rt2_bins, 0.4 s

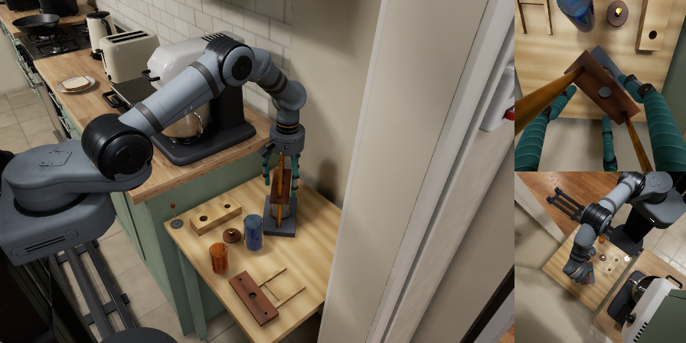R 648 33 155, -1 -2 -100, -83 56 0, 95. Base. Camera 184 -699 890, 35 70 -62, 89 -46 -1

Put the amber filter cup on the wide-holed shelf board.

0 128 129 166 128 128 128 66 128 128 128
